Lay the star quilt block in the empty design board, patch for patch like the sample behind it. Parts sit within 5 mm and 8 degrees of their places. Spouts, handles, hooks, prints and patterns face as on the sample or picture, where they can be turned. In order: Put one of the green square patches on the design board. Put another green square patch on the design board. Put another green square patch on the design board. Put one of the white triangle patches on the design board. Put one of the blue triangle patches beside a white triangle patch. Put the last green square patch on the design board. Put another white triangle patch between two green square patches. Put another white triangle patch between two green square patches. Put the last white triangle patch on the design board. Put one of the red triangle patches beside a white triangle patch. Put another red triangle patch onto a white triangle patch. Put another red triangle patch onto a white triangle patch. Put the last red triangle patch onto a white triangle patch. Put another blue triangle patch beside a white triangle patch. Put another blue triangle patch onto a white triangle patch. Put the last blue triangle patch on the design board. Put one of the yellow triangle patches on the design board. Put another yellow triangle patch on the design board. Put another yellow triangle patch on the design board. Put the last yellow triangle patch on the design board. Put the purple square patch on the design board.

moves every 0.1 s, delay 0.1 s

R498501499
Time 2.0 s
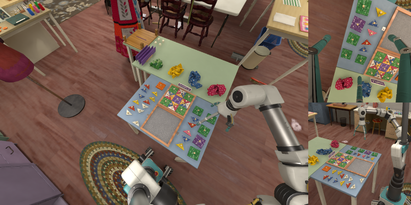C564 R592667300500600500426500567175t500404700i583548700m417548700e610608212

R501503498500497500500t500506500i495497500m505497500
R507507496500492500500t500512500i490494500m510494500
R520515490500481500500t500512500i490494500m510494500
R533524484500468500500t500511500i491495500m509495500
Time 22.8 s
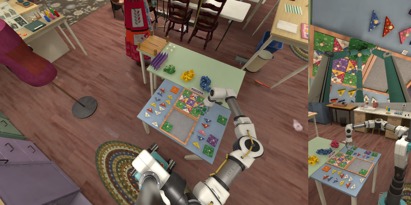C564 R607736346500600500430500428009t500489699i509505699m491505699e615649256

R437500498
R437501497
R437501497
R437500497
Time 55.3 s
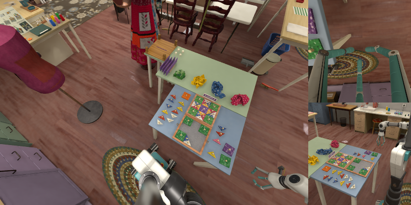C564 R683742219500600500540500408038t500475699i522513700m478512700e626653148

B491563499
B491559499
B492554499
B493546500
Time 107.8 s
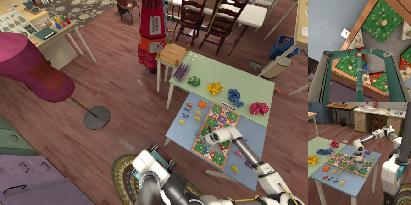C564 R607752279500600500589500454010t500487698i510506699m491505699e637653199

R498484503t500497500i502501500m497502500
R497480511t500491500i508505500m491505500
R495480522500499500500t500490501i510506500m490506500e499492521
R492485538e497494538
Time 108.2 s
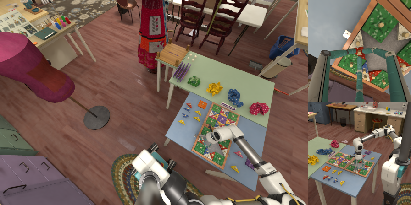C564 R606747281500600500589500454026t500480699i516509699m484509699e637652200

R490491551m496502500e494498551
R488497560e490504561
R488499564e486506563
R488500565e482509564
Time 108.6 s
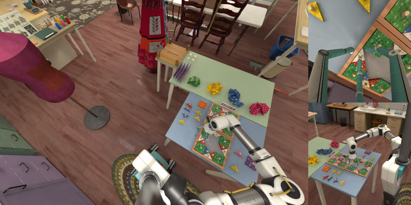C564 R604744296500600500589500454037t500475699i522512699m478512699e635650215

R488500565501499500500e479509561
R487500564
R488500564
R488500564
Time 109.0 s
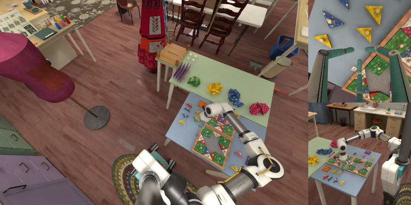C564 R600744321500600499589500455037t500475699i522512699m478512699e628651235

R488500565
R488500565501499500500
R487501564
R488503563501499499500
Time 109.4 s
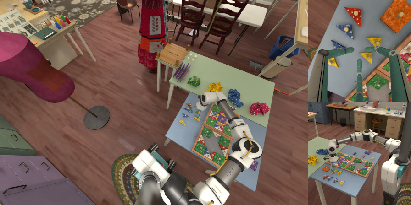C564 R597744341499600499590500455037t500475699i522512699m478512699e617654255

R488506560
R489509549
R491512536
R494512520
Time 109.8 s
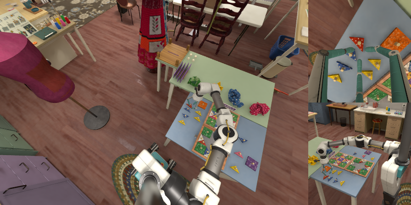C564 R593746364499600499590500456037t500475699i522512699m478512699e598659272

R497510508
R498506501
hold
hold
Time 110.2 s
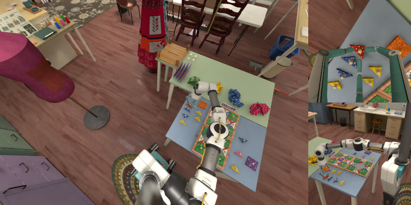C564 R593749368500600500590500456037t500475699i522512699m478512699e590662277

hold
hold
R499507496t500503500i499499500m502499500
R499513495t500508500i494497500m507496500
R499515495t500512500i491495500m510494500
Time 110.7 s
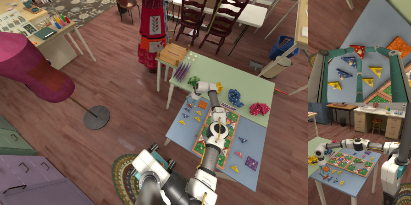C564 R593750368500600500590500456036t500476699i522512699m478512699e590663277

R498512496t500511500i491495500m510494500
Rt500505500i497498500m504498500
R497504497t500502500i497498500m503498500
Rt500501500i499500500m501500500
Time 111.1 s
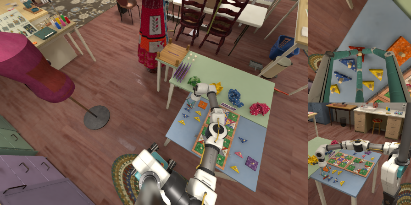C564 R593754368500600500590500456012t500489699i512507699m489506699e590665277

Rt500505498i494497498m506496498
Rt500506498i494497498m507496498
hold
Rm506497498
R498499496
R498493496i494497498
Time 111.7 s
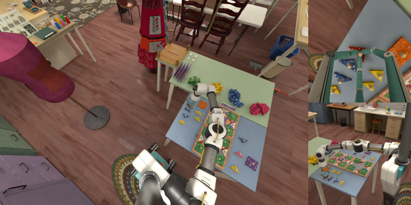C564 R593755368500600500590500456008t500491699i511506699m491505699e589665278

R498484496
R499474494500501500500
R502468489500504500500
R509471479500510500500
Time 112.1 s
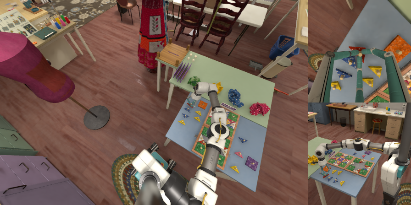C564 R593749367500600500590500456008t500491699i511506699m491505699e591663277

R515478468500515500500
R521488457500521500500
R524495449500524500500
R526499445500527500500
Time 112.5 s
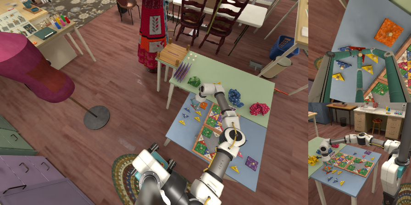C564 R598742359500600501582500443008t500491699i511506699m491505699e605656267

R526500444499527501500
R526500445499527501500e532497458
R526500445499527501500
R526500445499527500500
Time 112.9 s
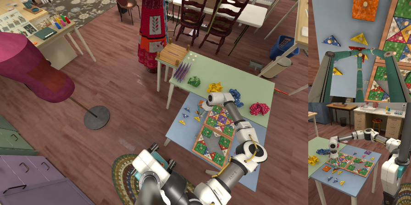C564 R608742340500600501559501420008t500491699i511506699m491505699e620653250

R525501444499527500500
R526500445499527500500
R526501445499527500500
R526501445499527500500
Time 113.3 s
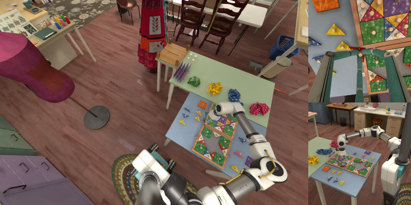C564 R617742321500600501530501405008t500491699i511506699m491505699e630650232

R525501445499527500500
R524504448500526500500
R522508453500523500500e507503463
R516513464499517500500e504506475
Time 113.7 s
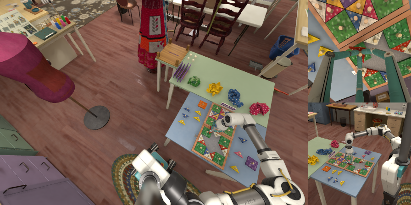C564 R627742303500600501498501400008t500491699i511506699m491505699e635650214

R510517476499512500500e502510487
R504517488e501512499
R501514495e500511504
R499508499e499506509
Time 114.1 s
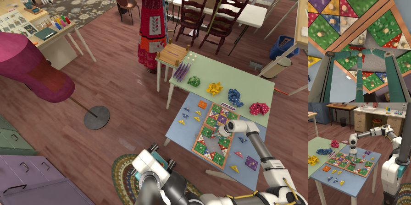C564 R632748293500600500480500402008t500491699i511506699m491505699e636651205

Re499505508
hold
hold
hold
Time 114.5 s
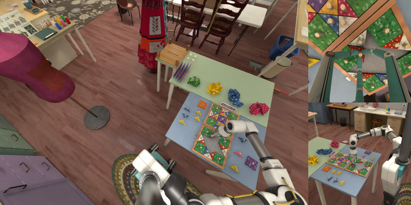C564 R632750293500600500480500402008t500491699i511506699m491505699e637652205

R498504500
R497508501500501500500
R498510502
R499509503
R499505503
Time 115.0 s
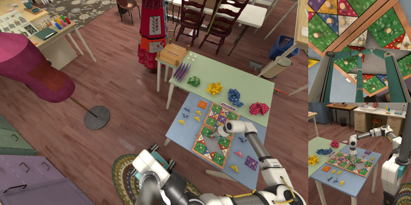C564 R632752293500600500480500402008t500491699i511506699m491505699e637653206

hold
hold
hold
R498501499t500502499i496497498m505498498
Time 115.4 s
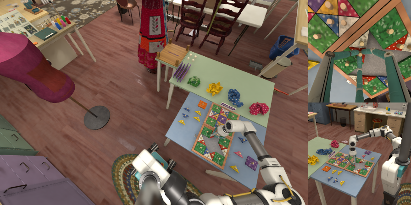C564 R632753294500600500480500402008t500491699i511506699m491505699e636654207

Rt500501500i499499500m502499500
R498500499t500499500i500501500m499500500
R498497499t500499500i501501500m498501500
R499491499t500498500i502501500m498501500
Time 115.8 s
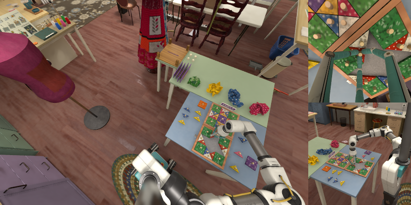C564 R632753294500600500480500402010t500490699i511506699m491505699e637654207

R501484499500502500500t500498500i502501500m498501500
R507480496500508500500t500493500i505503500m495503500
R515480491500516500500t500488500i510506500m490506500
R528485485500527500500t500489500m491505500
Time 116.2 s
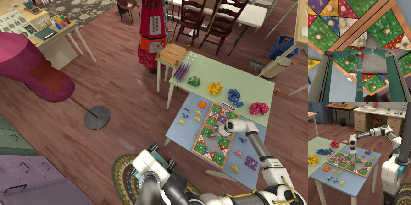C564 R632750294500600500478500402015t500488699i513508699m488507699e637652205

R538491479500536500500i504502500
R546496476500543500500
R548499475500546500500t500499500e501504491
R548503475500546499500e500503492
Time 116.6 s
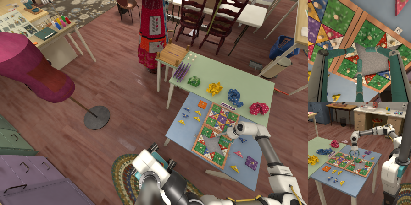C564 R643745289500600500448500415037t500475699i522513699m479512699e637651198

R547506475500544499500
R539509479500538499500
R530512483500530500500
R518512490500518500500
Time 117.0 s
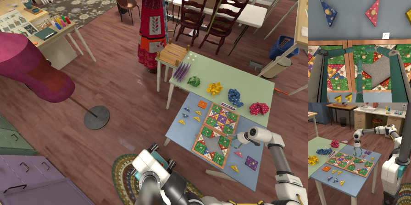C564 R662746280500600501409500460038t500475699i522513699m478512699e637652193

R508510495500509500500
R501506498
hold
hold
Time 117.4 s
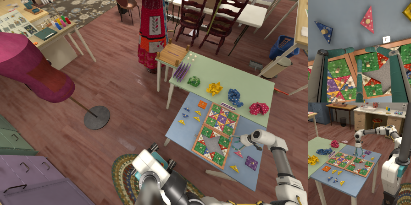C564 R667750277499600501403499475038t500475699i522513699m478512699e637653193

hold
R501497500499495499500
R504493501499489499500
R510489502500479499500
R515487503500470500500
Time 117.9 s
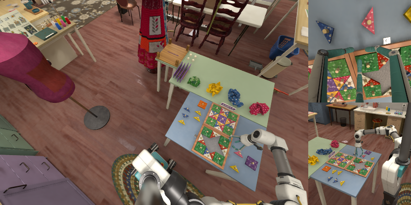C564 R667749277500600500404500470038t500475699i522513699m478512699e637653193

R519488504500461500500
R521491505500456500500
R522495505500454500500
R523497505500453499500
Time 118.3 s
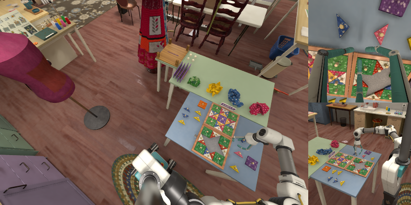C564 R674745279500600500425500434038t500475699i522513699m478512699e637653196

R523499505500453499500
R523499505500452499500
R523500505500452500500
R523500505500452500500
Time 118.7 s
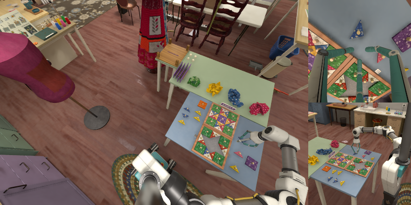C564 R683744281500600500472500404038t500475699i522513699m478512699e637655202

R522502505500453499500
R520505504500455499500
R516509502500462499500
R512512501500471500500
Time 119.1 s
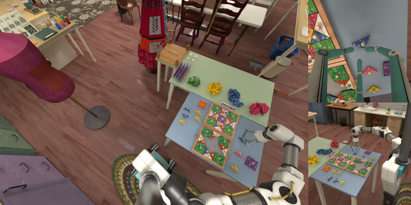C564 R691745283499600500528500404038t500475699i522513699m478512699e636657210

R506512501500482500500
R501509500500490499500
R498505499
hold
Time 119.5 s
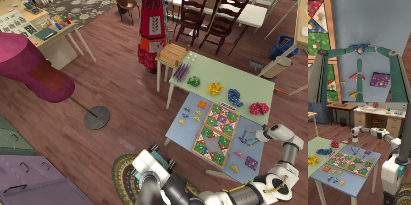C564 R695749284499600500553500415038t500475699i522513699m478512699e634660215

hold
hold
hold
R496506499t500505500i496498500m505498500
R496512499t500510500i491495500m509495500
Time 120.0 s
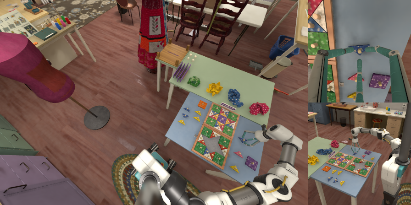C564 R696750284500600500554500416038t500475699i522513699m478512699e635661215

R496514500t500511500i491495500m510494500
R497511499t500509500i491495500m504497500
R497506499t500503499i496497499m505497498
R496503498t500501500i500500501m502499500
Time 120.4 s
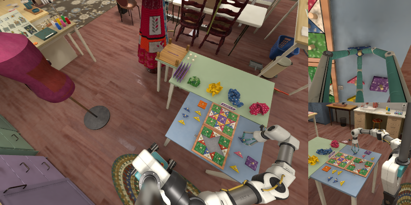C564 R696754284500600500554500416014t500487699i512507699m488507699e634663216

R496501499i499500500m501500500
Rt500504500i495497499m504498499
Ri495497498
hold
Ri496497499
R497498498
R497492498
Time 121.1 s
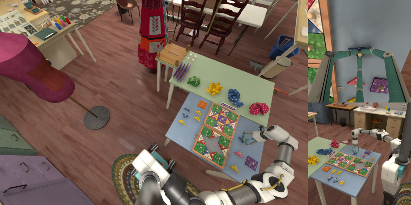C564 R696755284500600500554500416009t500490699i510506699m490506699e634663217

R496484498500501500500t500503499
R493474499500503500500
R488468499500507500500
R479470500500517500500e500486500
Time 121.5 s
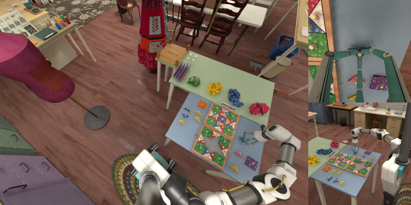C564 R695751284500600500553500415009t500489699i510505699m490506699e634661215

R469478501500526500500
R458487502500536500500
R451494503500542500500
R447499503500546500500
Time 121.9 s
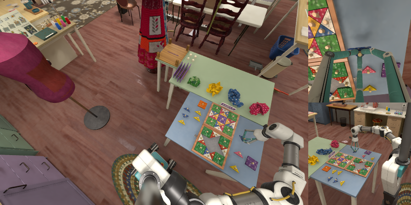C564 R687742285500600500528500404009t500490699i510505699m490506699e636654208

R446500503500548500500i494498498m504497499
R446500503500548501500t500504498m505497498
R446500503500548501500i494497497
R446500502500548501500e500497503
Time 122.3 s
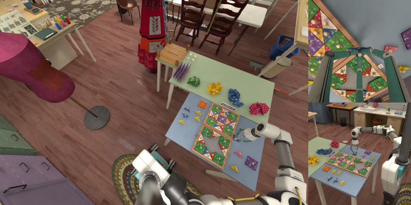C564 R669742286501600500473500404009t500490699i509506699m490505699e637652200

R446501502500548501500m506498498
R449503503500545501500
R453508502500541501500
R464514501500531500500
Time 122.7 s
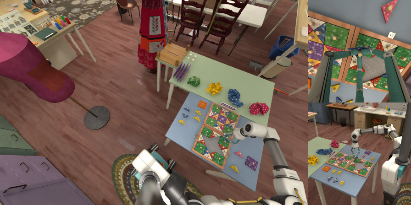C564 R651742287500600500426501433009t500490698i509506699m491506699e637649198

R475517501500522500500
R487517500
R493514500500505501500
hold
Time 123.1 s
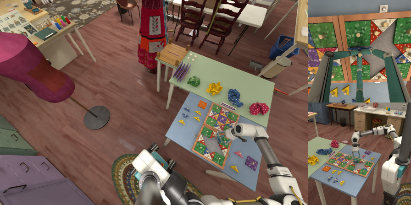C564 R641747287501600500409501459009t500490698i509506699m491506699e637651199

hold
R499501500
hold
hold
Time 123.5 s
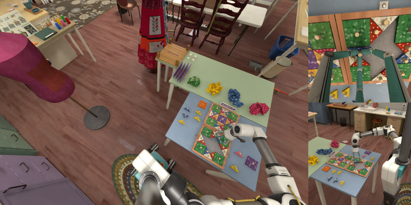C564 R641749287500600500408500460009t500490698i509506699m491506699e637652199

R498504500
R498508500500499500500
R499510500
R500508500
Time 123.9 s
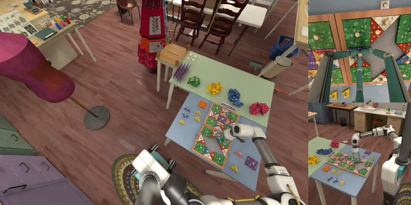C564 R641751287500600500409500459009t500490698i509506699m491506699e637652199

R500505500
R499502500500500499500
hold
hold
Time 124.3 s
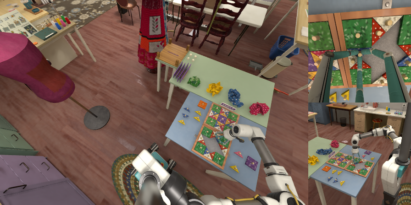C564 R642753287500600500409500459009t500490698i509506699m491506699e637653200

R499500500t500503499i495496498
Rt500502500i496497499m504498499
Rt500501500i499499500m501499500
Rt500500499i500501500m499500500
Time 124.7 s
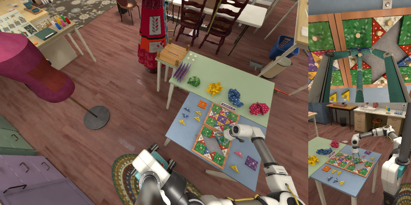C564 R642753287500600500409500459009t500489699i510506699m491506699e637653200

Rt500499500i501501500m499501500
R498497499t500498500i502501500m498501500
R498491500500499500500t500497500i502501500m498502500
R496484501500498500500t500494500i505503500m495503500
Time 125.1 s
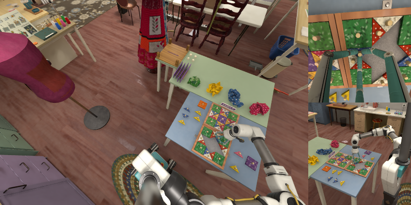C564 R642752287500600500409500459013t500488699i511507699m489507699e637653200

R489480507500492500500t500489500i509505500m491505500
R479480514499485500500i509505500m492504500
R467485526499474500500t500494501e497495534
R456491534500465500500m498501501e495496545
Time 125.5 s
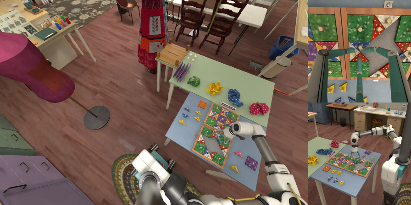C564 R639747290500600500413500451033t500477699i519512699m481511699e637651201

R449497540500458500500e493501550
R445499542500455500500
R444500543500454500500
R444501544500454500500
